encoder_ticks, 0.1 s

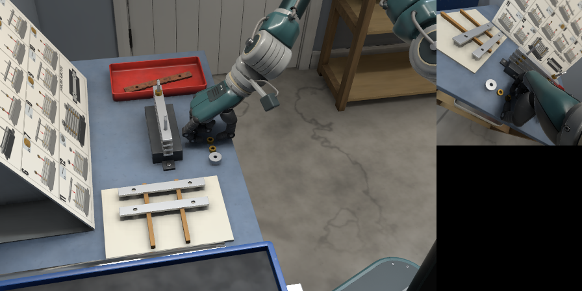R joints 37 111 -62 131 47 -43 73, 371 -418 0, 0 0 -100, 92 -38 0, 14, tips 17 26 106, 17 67 107, 6 43 74, -10 40 66, -22 40 59. Torso joints 556. Camera 825 211 782, -42 -56 -72, -82 57 5
2474,3313,1343,3540,2588,1558,2882,14,17,26,106,17,67,107,6,43,74,-10,40,66,-22,40,59,556

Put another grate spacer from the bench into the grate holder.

2474,3310,1339,3540,2580,1557,2887,14,17,26,106,17,67,107,6,43,74,-10,40,66,-21,40,59,556
